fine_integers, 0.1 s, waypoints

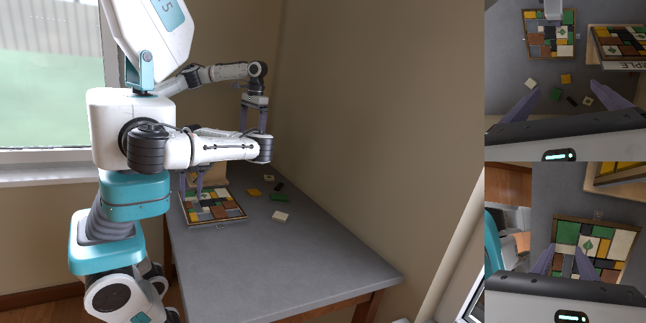R 255 64 36, 1 0 -100, 99 -13 1, 51. L 499 60 273, 0 0 -100, 0 100 0, 128. Base. Camera -53 -826 548, 48 81 -35, 87 -48 9
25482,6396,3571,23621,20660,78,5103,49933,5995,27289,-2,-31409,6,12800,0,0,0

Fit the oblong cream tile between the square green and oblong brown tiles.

25434,6467,3534,23608,20676,57,6003,49904,5971,27264,-4,-31404,5,12800,26,21,-12
